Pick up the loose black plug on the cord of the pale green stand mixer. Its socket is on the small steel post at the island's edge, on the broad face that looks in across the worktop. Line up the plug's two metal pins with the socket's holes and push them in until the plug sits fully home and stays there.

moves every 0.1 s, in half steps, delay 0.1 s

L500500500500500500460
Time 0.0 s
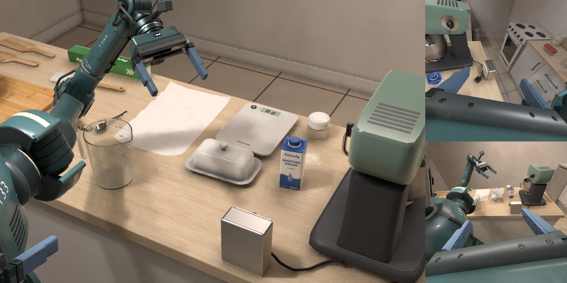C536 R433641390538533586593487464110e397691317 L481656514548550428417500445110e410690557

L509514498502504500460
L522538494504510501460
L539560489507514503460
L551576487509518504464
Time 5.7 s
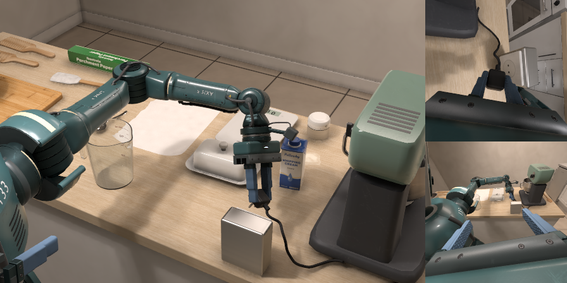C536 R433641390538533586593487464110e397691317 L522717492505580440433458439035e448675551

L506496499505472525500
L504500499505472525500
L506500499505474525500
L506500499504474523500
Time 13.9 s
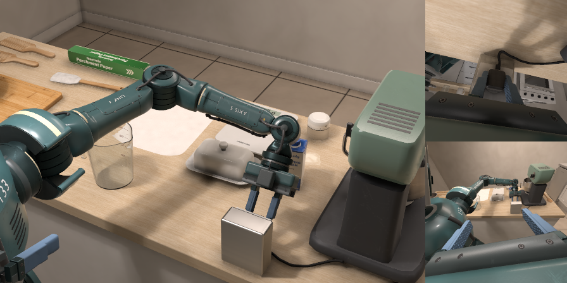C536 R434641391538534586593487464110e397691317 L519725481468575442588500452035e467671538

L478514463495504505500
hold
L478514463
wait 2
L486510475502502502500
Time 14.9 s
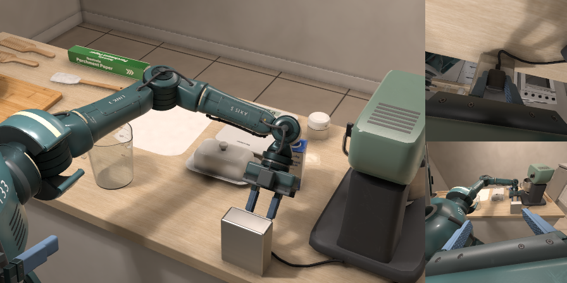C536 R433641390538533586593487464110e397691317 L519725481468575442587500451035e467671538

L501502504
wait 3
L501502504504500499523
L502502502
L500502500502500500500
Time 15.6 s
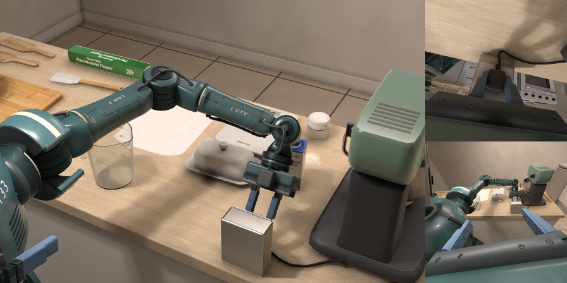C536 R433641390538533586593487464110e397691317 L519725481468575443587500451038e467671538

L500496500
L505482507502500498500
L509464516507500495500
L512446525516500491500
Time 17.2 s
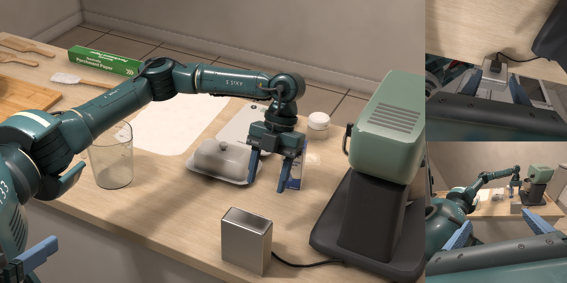C536 R433641390538533586593487464110e397691317 L524705490480592465587501451058e466665538

hold
hold
hold
hold
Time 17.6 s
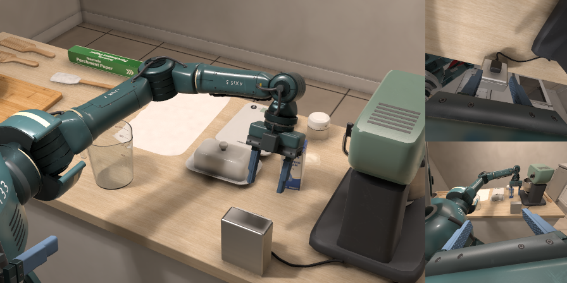C536 R433641390538533586593487464110e397691317 L524705490480592465587501451058e467665538

done
